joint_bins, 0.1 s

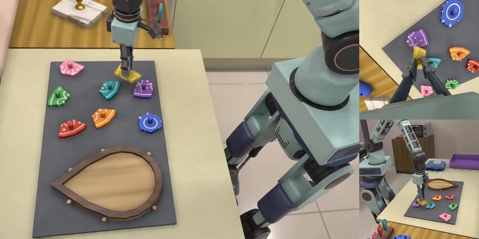R joints 29 43 -12 101 13 38 -18, 426 -317 90, 0 -1 -100, 50 87 0, 15. Torso joints 428. Base. Camera 622 389 827, -30 -52 -80, -93 35 12

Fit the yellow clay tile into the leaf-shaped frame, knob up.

122 128 134 127 122 128 121 0 128 128 128 128
